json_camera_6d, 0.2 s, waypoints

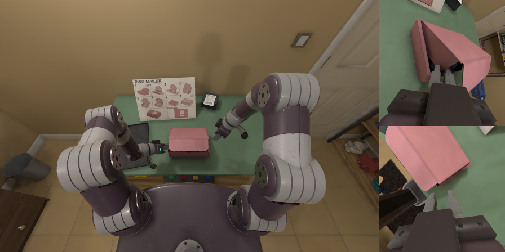R 142 51 754, -30 49 82, 43 -70 57, 30. L -113 116 835, 66 -4 75, 75 -4 -66, 13. Base. Head 0 54. Camera 1604, 0 -58 -81
{"right": {"position": [0.142, 0.051, 0.754], "rotation": [-0.850, -0.527, 0.002, 0.433, -0.696, 0.573], "gripper": 0.030}, "left": {"position": [-0.113, 0.116, 0.835], "rotation": [-0.054, -0.999, 0.000, 0.751, -0.040, -0.659], "gripper": 0.013}, "base": [0.000, 0.000, 0.000], "head": [0.000, 0.950]}

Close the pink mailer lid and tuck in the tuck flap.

{"right": {"position": [0.082, 0.051, 0.754], "rotation": [-0.970, -0.240, 0.031, 0.218, -0.807, 0.549], "gripper": 0.030}, "left": {"position": [-0.113, 0.116, 0.835], "rotation": [-0.060, -0.998, 0.003, 0.747, -0.047, -0.663], "gripper": 0.011}, "base": [0.000, -0.001, 0.000], "head": [0.000, 0.950]}
